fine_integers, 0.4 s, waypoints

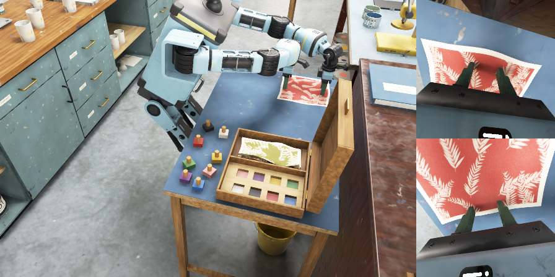R 478 146 20, 0 0 -100, -3 -100 0, 50. L 668 135 18, 0 -1 -100, -4 -100 1, 50. Base. Camera 431 -1409 996, -17 72 -67, 97 23 0
47803,14629,1980,-31399,536,-20,5043,66818,13549,1809,31351,-577,10,5028,0,0,0

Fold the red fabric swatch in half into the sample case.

47798,14624,1430,-31400,535,-17,5043,66825,13559,1290,31351,-575,9,5028,11,-9,2
